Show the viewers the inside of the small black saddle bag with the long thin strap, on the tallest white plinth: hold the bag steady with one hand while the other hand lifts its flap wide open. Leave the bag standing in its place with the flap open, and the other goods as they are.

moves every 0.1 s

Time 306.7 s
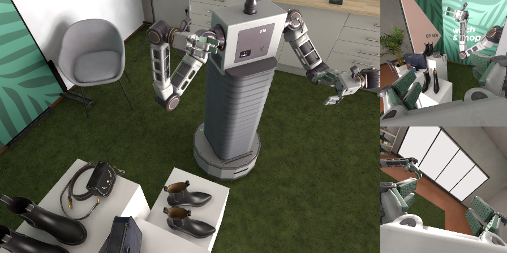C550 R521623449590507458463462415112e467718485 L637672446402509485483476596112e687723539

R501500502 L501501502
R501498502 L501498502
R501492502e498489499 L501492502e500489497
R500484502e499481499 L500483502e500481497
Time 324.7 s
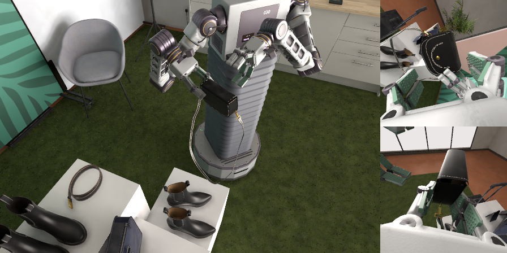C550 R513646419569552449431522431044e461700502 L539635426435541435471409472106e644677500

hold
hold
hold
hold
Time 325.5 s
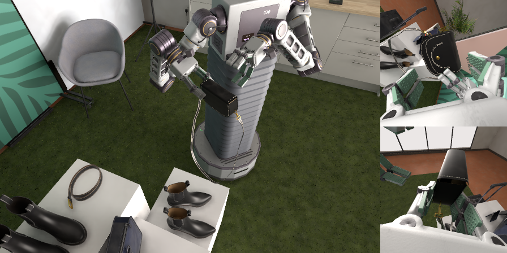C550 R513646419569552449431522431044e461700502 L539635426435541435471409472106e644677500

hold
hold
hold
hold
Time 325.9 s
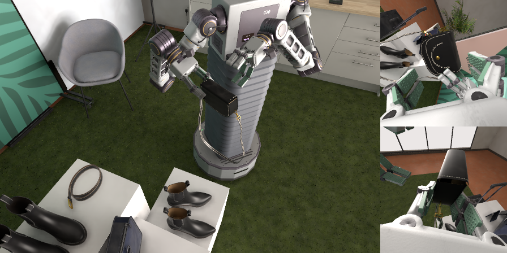C550 R514646419569552449431522431044e461700502 L539635426435541435471409472106e644677500

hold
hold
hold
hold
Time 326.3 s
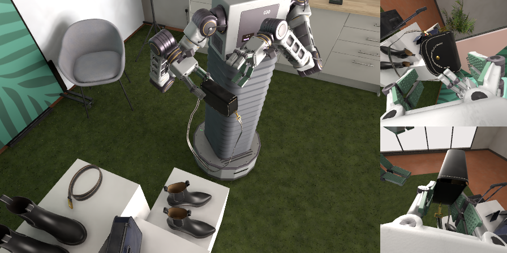C550 R514646419569552449431522431044e461700502 L539635426435541435471409472106e644677500

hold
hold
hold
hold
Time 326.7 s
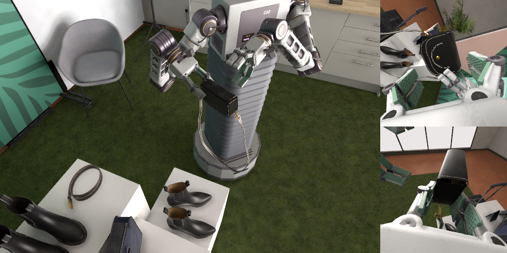C550 R514646419569552449431522431044e461700502 L539635426435541435471409472106e644677500

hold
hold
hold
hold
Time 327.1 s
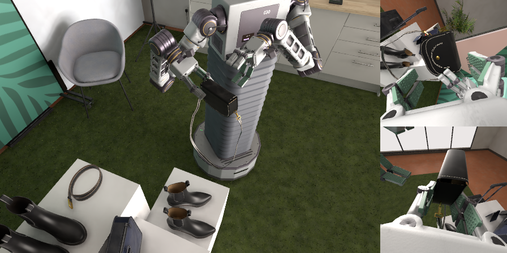C550 R514646419569552449431522431044e461700502 L539635426435541435471409472106e644677500

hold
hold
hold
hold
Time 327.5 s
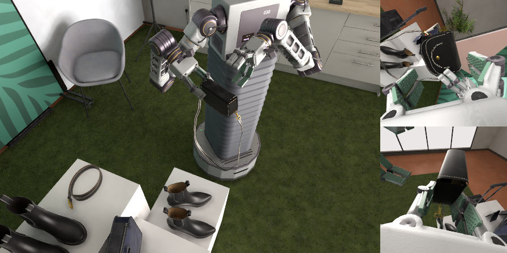C550 R514646419569552449431522431044e461700502 L539635426435541435471409472106e644677500

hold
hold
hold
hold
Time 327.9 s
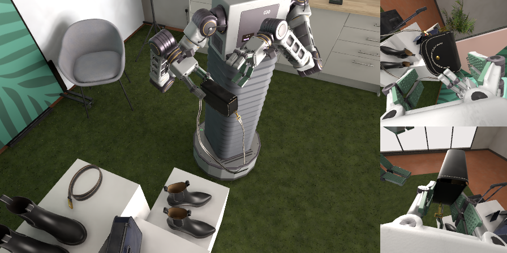C550 R514646419569552449431522431044e461700502 L539635426435541435471409472106e644677500

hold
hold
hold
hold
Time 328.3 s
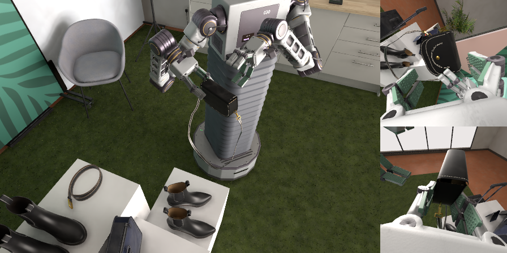C550 R513646419569552449431522431044e461700502 L539635426435541435471409472106e644677500

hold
L492508490e503487494
L484516479e505476490
L482519473e501475490
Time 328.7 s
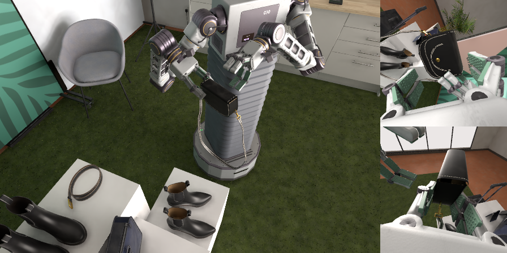C550 R514646420569552449431522431044e461700502 L537637423435541435471409472106e646673498

R500500501 L483516476e493483493
L484512481e491483493
L487508486e494482493
L491503491e494485495
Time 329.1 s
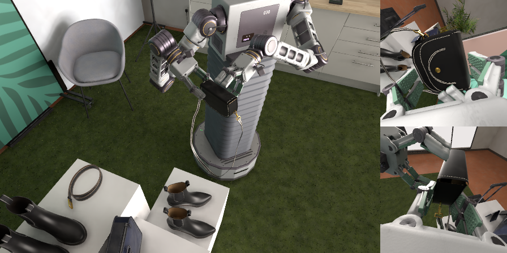C550 R513646419569552449431522431044e461700502 L529643412435541435471409471106e644666495

L495501495e493492497
L497500499e495496499
hold
hold
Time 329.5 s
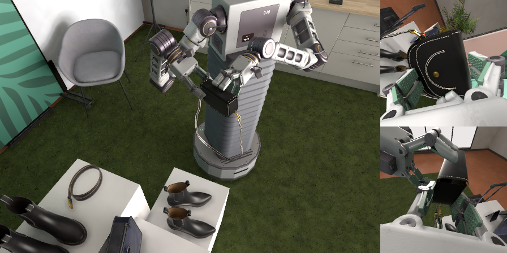C550 R513646419569552449431522431044e461700502 L527644410435541435471409472106e643664495

L501500502500501500479
hold
hold
hold
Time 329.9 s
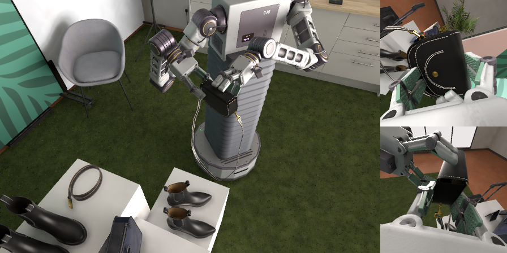C550 R513646419568552448431522431044e461700502 L527644410435541436471409472095e643664495

hold
hold
hold
hold
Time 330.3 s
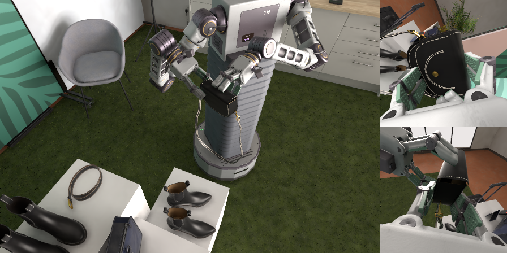C550 R513646419568552448431522431044e461700502 L527644410435541436471409472095e643664495

hold
hold
hold
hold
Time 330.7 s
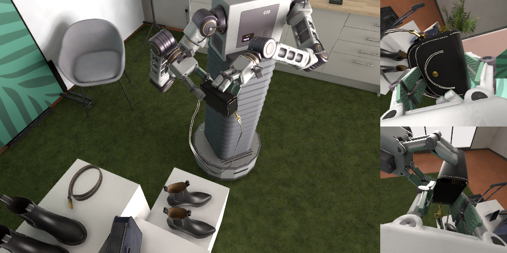C550 R513646419568552448431522431044e461700502 L527644410435541436471409472095e643664495

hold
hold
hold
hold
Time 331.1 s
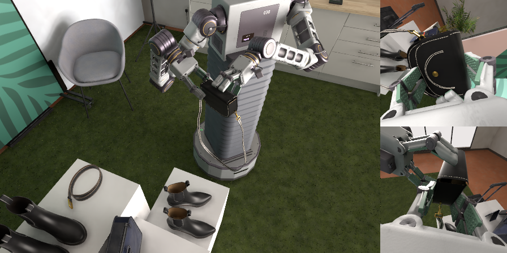C550 R513646419568552448431522431044e461700502 L527644410435541436471409472095e643664495

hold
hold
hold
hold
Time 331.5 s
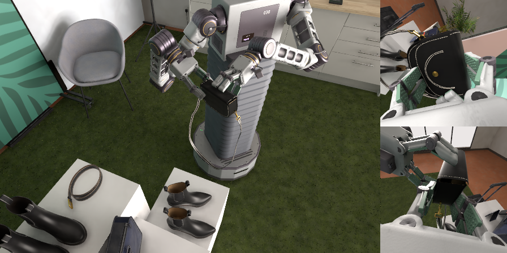C550 R513646419568552448431522431044e461700502 L527644410435541436471409472095e643664495

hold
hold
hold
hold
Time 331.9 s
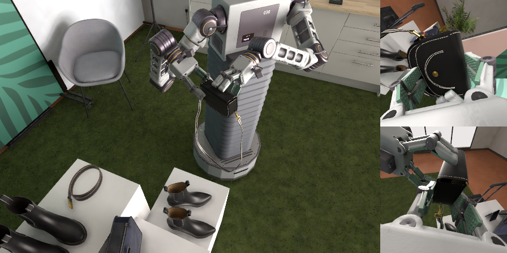C550 R513646419568552448431522431044e461700502 L527644410435541436471409472095e643664495

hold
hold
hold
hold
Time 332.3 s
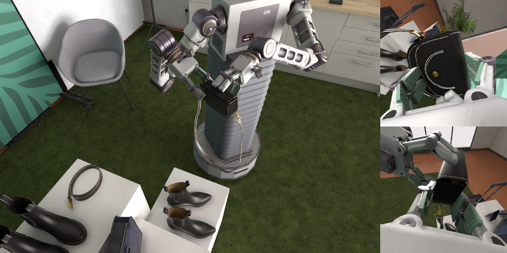C550 R513646419568552448431522431044e461700502 L527644410435541436471409472095e643664495

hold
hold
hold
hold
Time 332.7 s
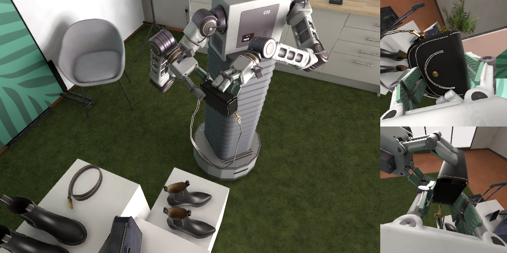C550 R513646419568552448431522431044e461700502 L527644410435541436471409472095e643664495

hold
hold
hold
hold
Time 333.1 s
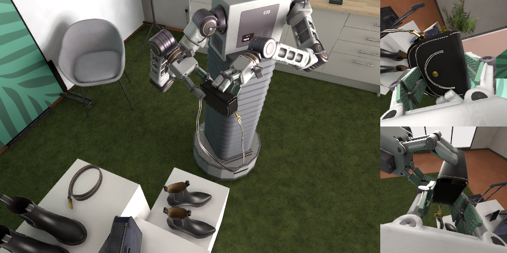C550 R513646419568552448431522431044e461700502 L527644410435541436471409472095e643664495

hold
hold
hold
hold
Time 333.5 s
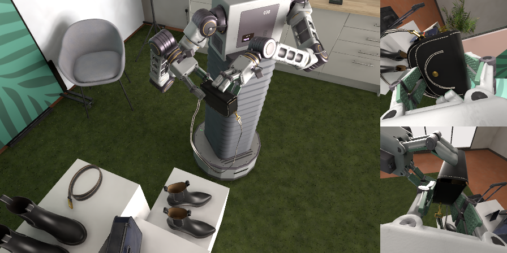C550 R513646419568552448431522431044e461700502 L527644410435541436471409472095e643664495

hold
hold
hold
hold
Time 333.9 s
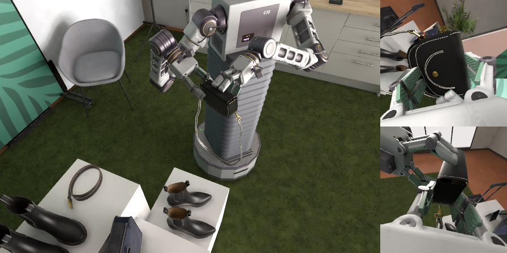C550 R513646419568552448431522431044e461700502 L527644410435541436471409472095e643664495

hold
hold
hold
R501499502499500499511
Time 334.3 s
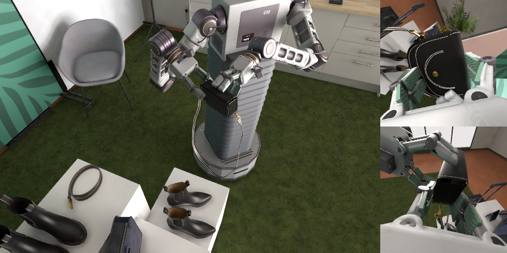C550 R513646419568552448431522431044e461700502 L527644410435541436471409472095e643664495

R501500502500500500500
hold
hold
R501500502500500500508
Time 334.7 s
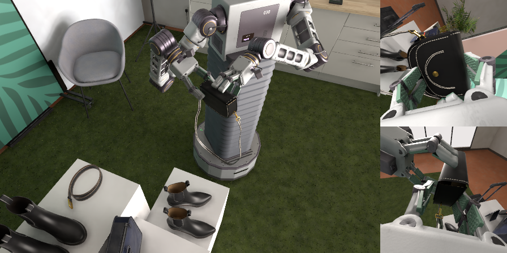C550 R513646419568552448431522431055e461700502 L527644410435541436470409472094e643664495

hold
hold
R496501507
R490502514499500500494
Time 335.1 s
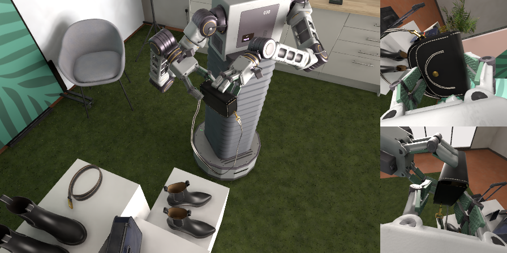C550 R513646419568552449431522431063e461700502 L527644410435541436470409472094e643664495

R486504518499499500500
R485505519499498500478
R487508517498497502500
R492511514496495504483e496503516
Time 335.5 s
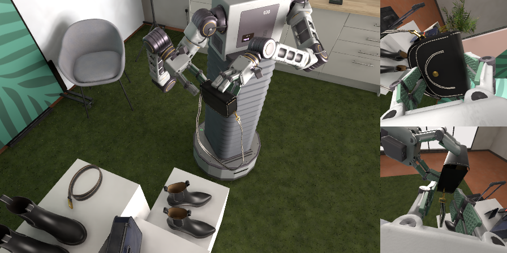C550 R507648427569551449432520429039e464705508 L527644410435541436470409472094e643664495

R496511511495494504500e492500517
R498509508497495503500
R499505505498497501500
L501499502
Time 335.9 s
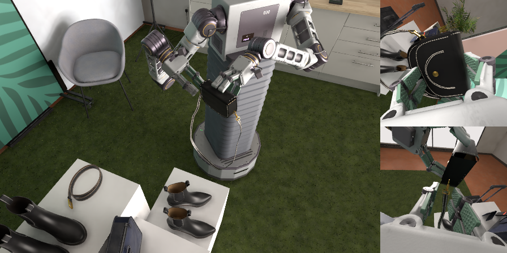C550 R505651430570551451437514424032e463706513 L527644410435541436470409472094e643664495

hold
hold
hold
R500500502
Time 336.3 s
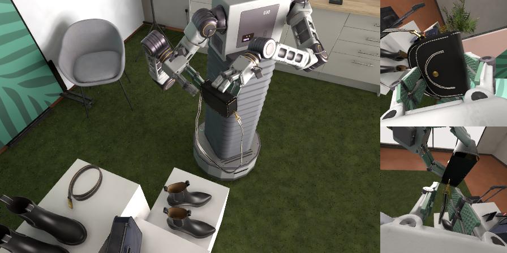C550 R505651430570551451437514424032e463706513 L527644410435541436470409472094e643664495

hold
hold
hold
hold
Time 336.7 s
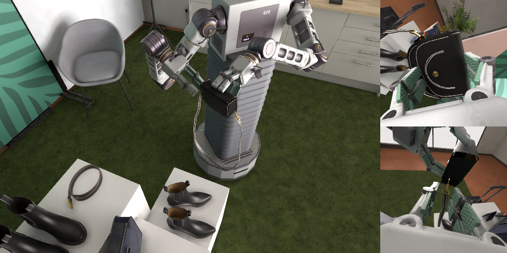C550 R505651430570551451437514424032e463706513 L527644410435541436470409472094e643664495

hold
hold
R500501503
hold
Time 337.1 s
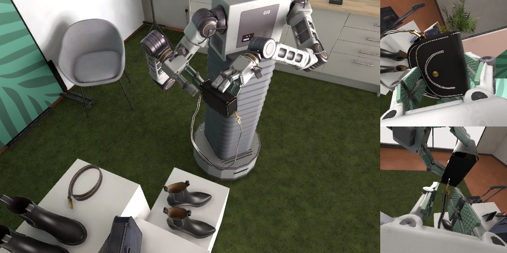C550 R505651430570551451437514424032e463706513 L527644410435541436470409472094e643664495

R501500502
hold
hold
hold
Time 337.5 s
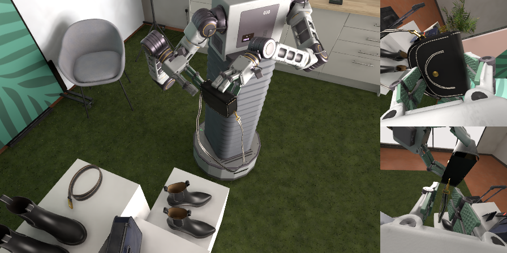C550 R505651430570551451437514424032e463706513 L527644410435541436470409472094e643664495

hold
hold
hold
hold
